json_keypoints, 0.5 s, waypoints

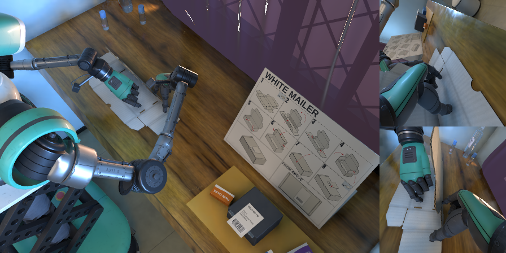R 512 -105 54, -24 4 -97, 41 91 -6, 58, tips 15 -5 125, 17 91 128, 6 44 74, -10 40 66, -21 39 60. L 454 -7 14, 45 -4 -89, 5 100 -1, 49, tips 10 -2 124, 12 -88 125, 6 -44 73, -9 -41 64, -21 -39 58. Base. Camera -26 -786 1185, 39 39 -84, 70 -71 0
{"right": {"points": [540.1, -109.9, 170.4, 495.7, -140.5, 56.4, 527.3, -69.7, 51.5], "thumb": [15.4, -5.3, 124.8], "index": [17.3, 91.2, 127.8], "middle": [6.3, 43.6, 74.0], "ring": [-9.8, 40.3, 66.0], "little": [-21.5, 39.2, 59.9]}, "left": {"points": [400.6, -3.1, 121.6, 455.9, 26.8, 13.7, 452.3, -41.7, 14.7], "thumb": [9.7, -2.2, 123.5], "index": [12.3, -87.8, 124.5], "middle": [6.0, -43.7, 72.5], "ring": [-9.5, -40.8, 64.5], "little": [-20.9, -39.2, 58.2]}, "base": [0.0, 0.0, 0.000]}

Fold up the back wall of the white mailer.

{"right": {"points": [564.7, -149.8, 151.4, 528.7, -132.4, 37.9, 542.3, -117.7, 37.6], "thumb": [17.2, 41.2, 123.4], "index": [17.7, 52.3, 124.3], "middle": [6.3, 43.7, 68.8], "ring": [-9.7, 40.2, 61.0], "little": [-20.5, 39.7, 56.1]}, "left": {"points": [405.9, -0.2, 105.5, 458.3, 29.9, -3.5, 454.7, -37.2, -3.0], "thumb": [15.4, -4.4, 124.5], "index": [14.9, -89.2, 125.8], "middle": [6.1, -43.7, 72.6], "ring": [-9.6, -40.9, 63.7], "little": [-21.4, -38.9, 57.5]}, "base": [0.1, -0.1, 0.000]}
